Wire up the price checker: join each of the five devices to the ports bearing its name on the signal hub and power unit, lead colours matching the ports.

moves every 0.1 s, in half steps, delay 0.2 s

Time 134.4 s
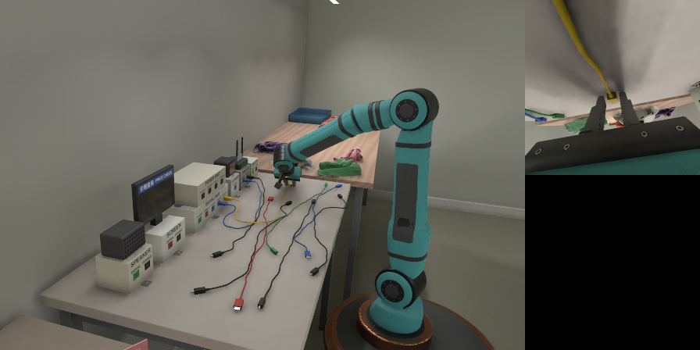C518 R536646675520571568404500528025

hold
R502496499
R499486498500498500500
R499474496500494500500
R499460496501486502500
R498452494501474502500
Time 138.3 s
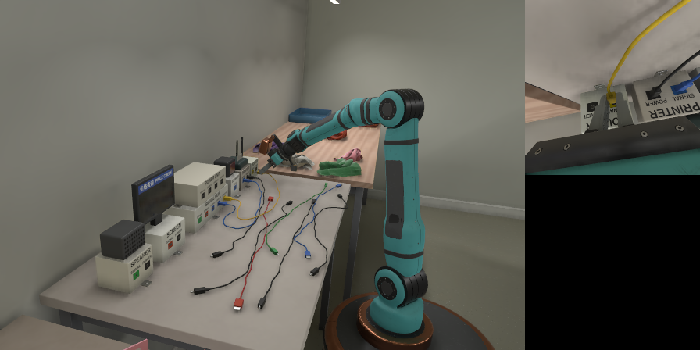C518 R502638690432570521471500404014

R488496502
R488498502
R488498502
R488496502
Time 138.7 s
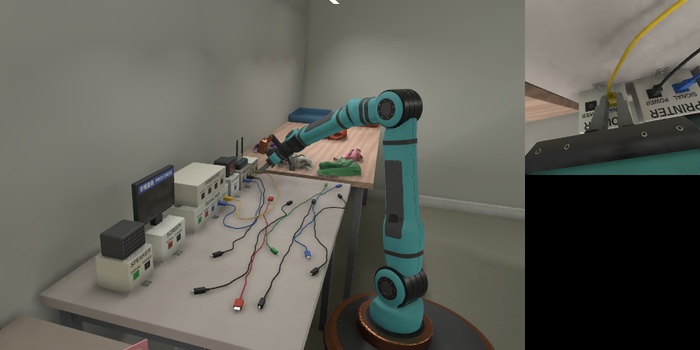C518 R500638690432571521471500404014

R486496502
R484496503
R484496503
R482496503
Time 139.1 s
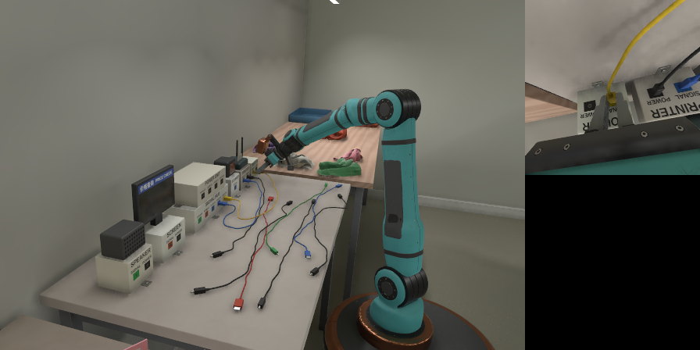C518 R498638691433571520471500404014

R480496504
R478498504
R482496503
R480496504
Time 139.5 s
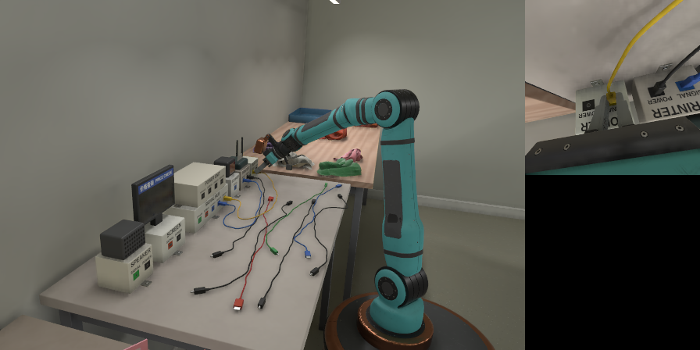C518 R497638691433571520471500404014

hold
R499498498501500502500
hold
hold
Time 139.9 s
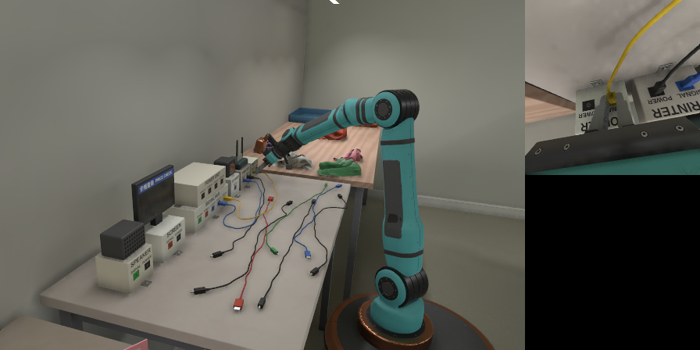C518 R497638691434572520471499404014

hold
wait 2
R499496496503500503500
R501496496
hold
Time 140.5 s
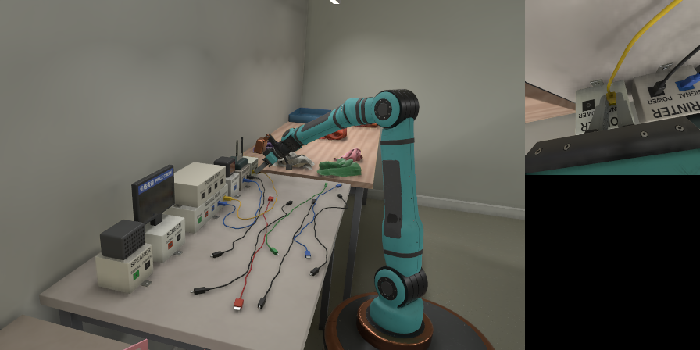C518 R497638691433572520471499404014

hold
hold
R501496496500500500510
R501496496500500500508
hold
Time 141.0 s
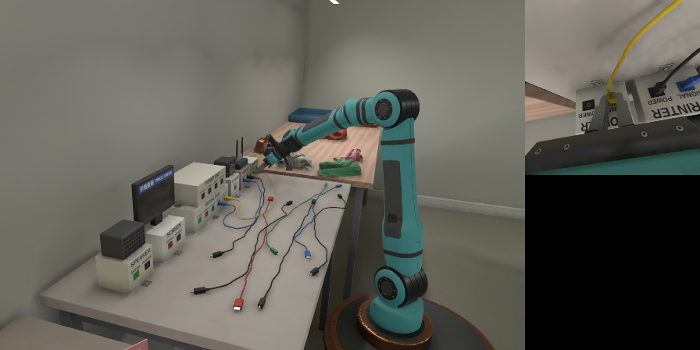C518 R497638691432570521471500404014

hold
R506492498
R513482496
R529466491500508500500
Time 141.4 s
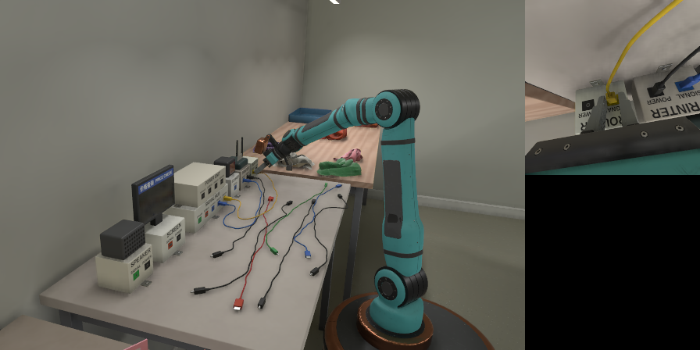C518 R497638691432571521471500404022

R545452484500518500500
R559448481500530500500
R567452480500540500500
R572468479500544500500
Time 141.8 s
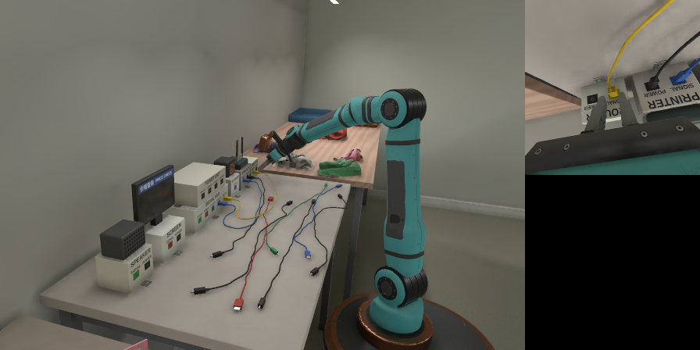C518 R502632689434571525465500406022

R574480478500546500500
R577490477500546500500
R578494476502546499500
R578496477502546499500
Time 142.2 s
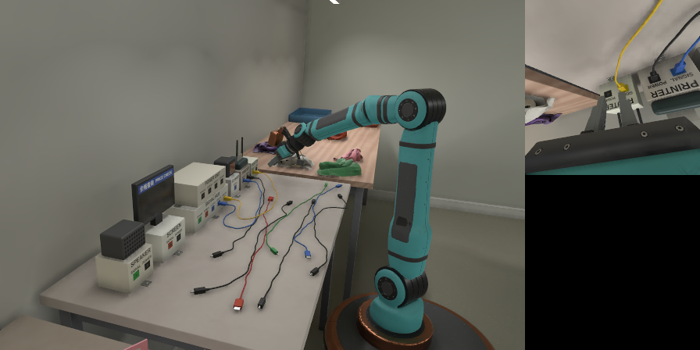C518 R515627686442571541441499419022

R581498476500546500500
R582500476500546500500
R583500476498548499500
R583500479501548498500
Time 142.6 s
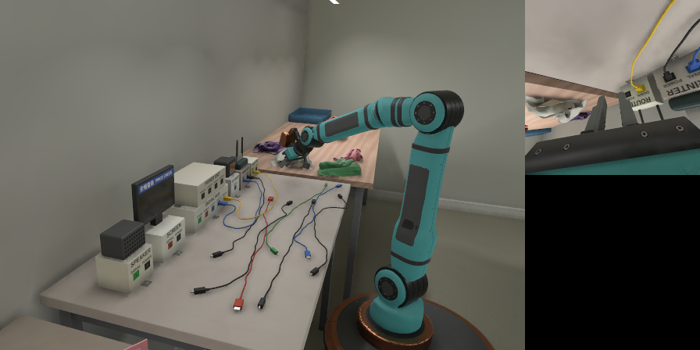C518 R529627682456571556421500438022

R583500477501548498500
R583500476501546498500
R583500475498546499500
R583500477498548499500
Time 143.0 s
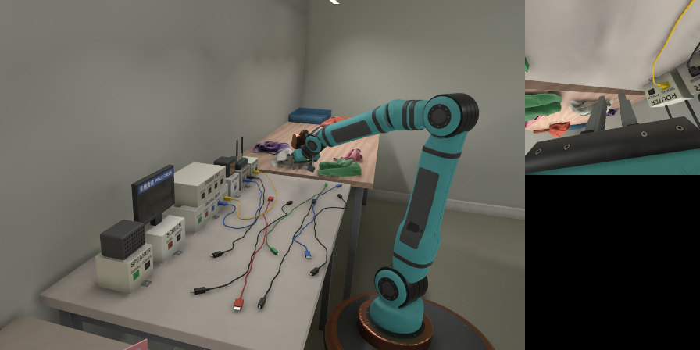C518 R543628678474571566407500463022

R584502476500548500500
R583502475500548498500
R584502475500548498500
R578500475498544498500
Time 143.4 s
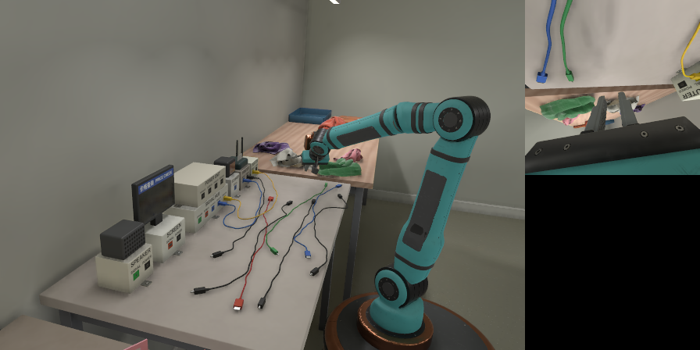C518 R558628674492571570400499490022

R570500477500540498500
R555500482500530498500
R539500487500522500500
R523500492498514500500
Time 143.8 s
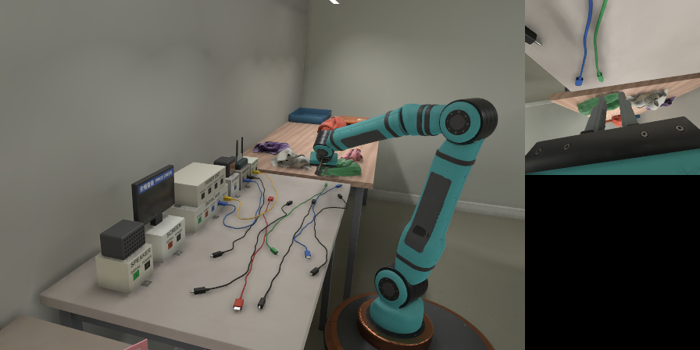C518 R571628670511571570401500516022

hold
hold
hold
R504508507
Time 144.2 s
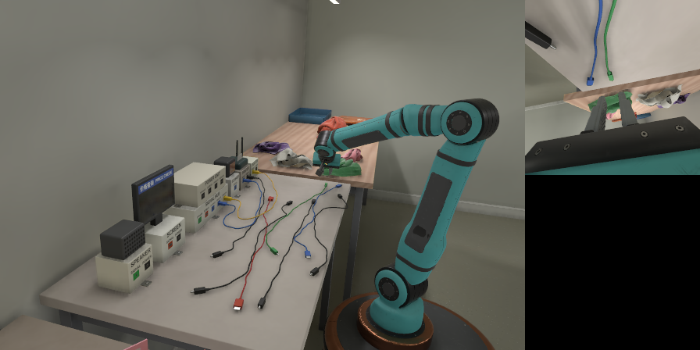C518 R574629669516571568403500524022

R507524519
R513546536500498500500
R516564548
R515568546
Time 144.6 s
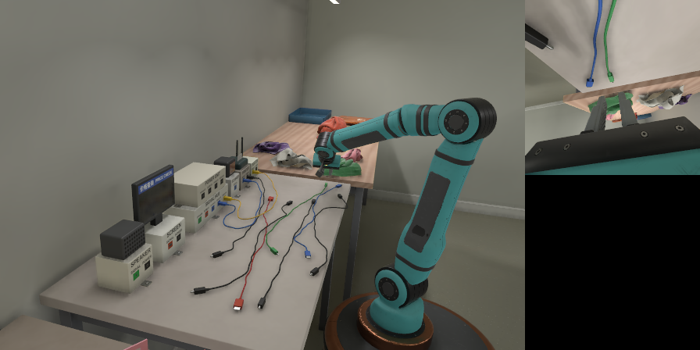C518 R575631671517571568403500524022

R511562537
R507546521502500500500
R505530511
R503514503
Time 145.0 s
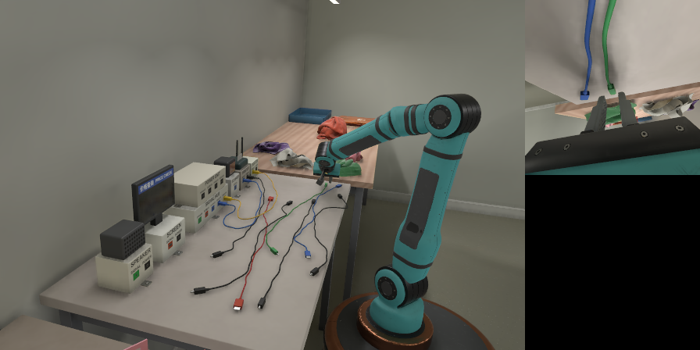C518 R577643679516571568403500523022

hold
hold
hold
R500496500500500500478
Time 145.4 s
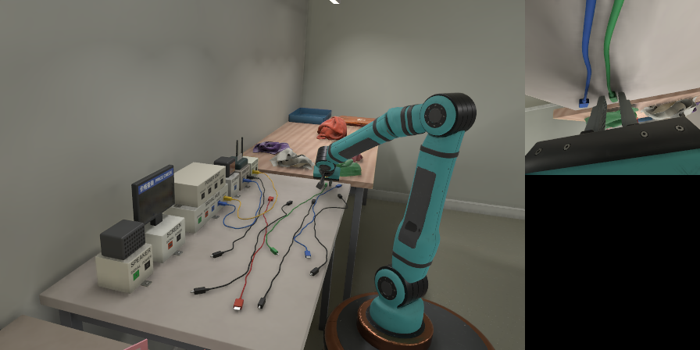C518 R578646680516571569403500523022

hold
hold
R501498498
R501496498
R501486498
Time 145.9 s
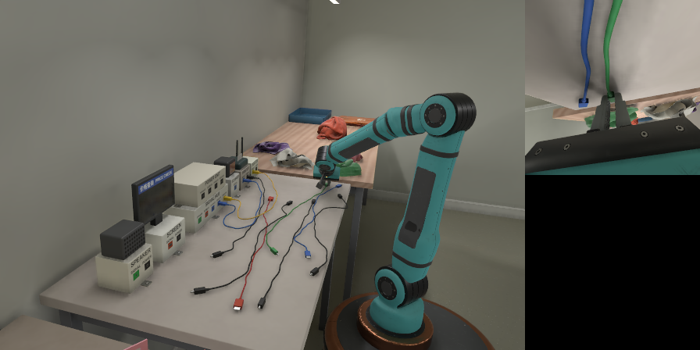C518 R578646680516571569403500523010

R501472498500498500500
R499444496500494500500
R498418492500488500500
R490396482500480500500
R480390469500472500500
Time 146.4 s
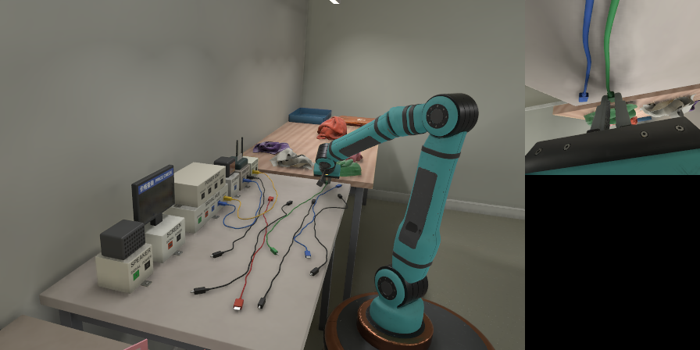C518 R578642680515571569402500522010

R456414443500466502500
R435448417502464502500
R421482401500466502500
R415502395500468500500
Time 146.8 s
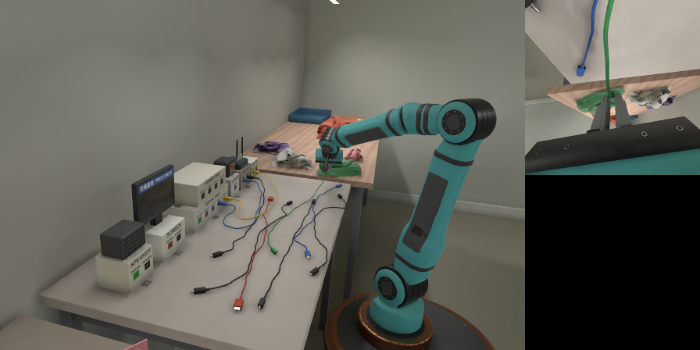C518 R574625675505571570400500507010

R414510395498468500500
R413512392500468502500
R413512392498468502500
R414512391498468502500
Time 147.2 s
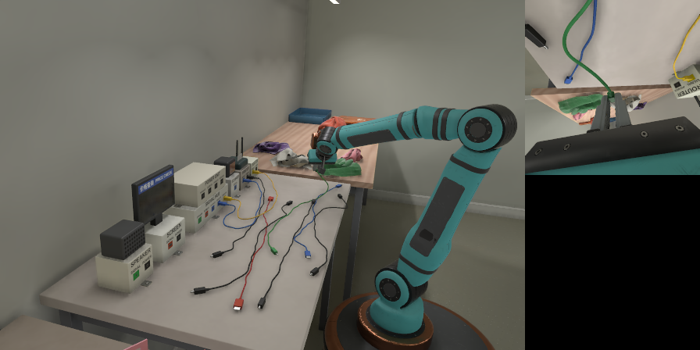C518 R559623657491570570401501487010

R412512391498468500500
R412510392499468502500
R412512390499468502500
R413512391497468501500
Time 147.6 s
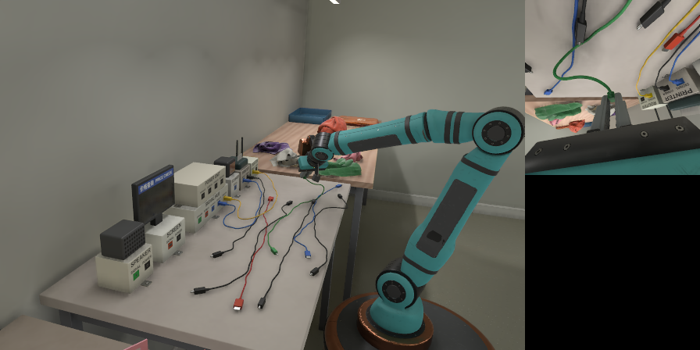C518 R544625638478571567405501468010

R413512391497468501500
R414512392497468501500
R414512392499468502500
R414512389499468502500
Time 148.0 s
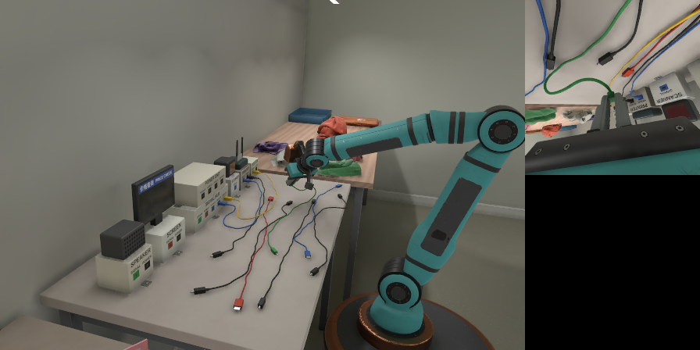C518 R529627619466571562413501451010

R413512391499468502500
R411512389497468500500
R412512391497468500500
R411512390499468499500
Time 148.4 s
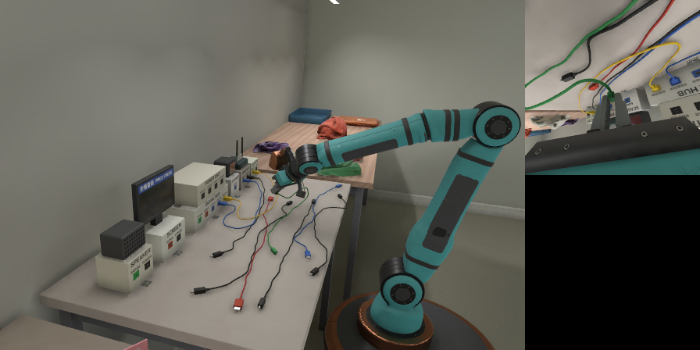C518 R513629600454570554424501435010

R413510390500468500500
R413510390499468501500
R414512389498468501500
R413512390498468501500
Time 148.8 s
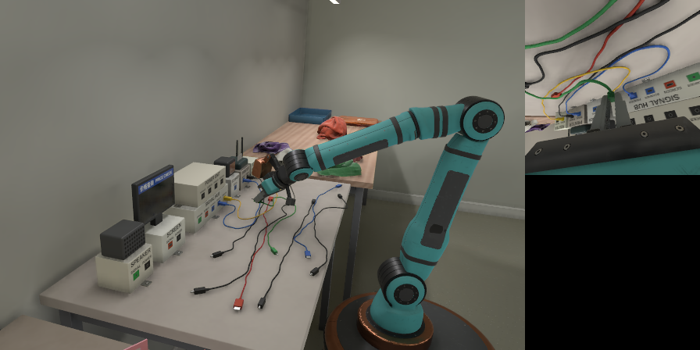C518 R498631581445571545438501422010

R411514393498468501500
R411516404498470501500
R412524431498472501500
R417530459498474501500
